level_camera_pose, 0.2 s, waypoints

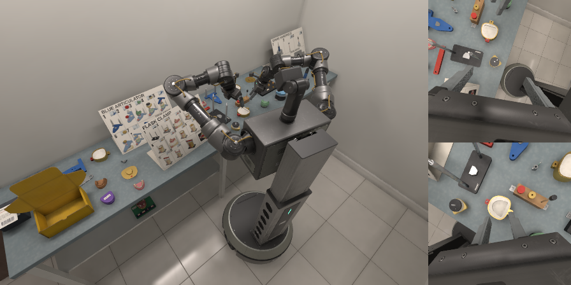R 255 941 1233, -42 91 6, 15 0 99, 38. L 120 819 1026, 29 91 29, 71 0 -71, 110. Base. Camera 1102, 0 76 65, 100 0 0
R564735558458591506515500599038 L530705507529591529571500429110 B500500500

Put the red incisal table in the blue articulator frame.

R564735557458591507515500599038 L530704506529591529571500429110 B540502549
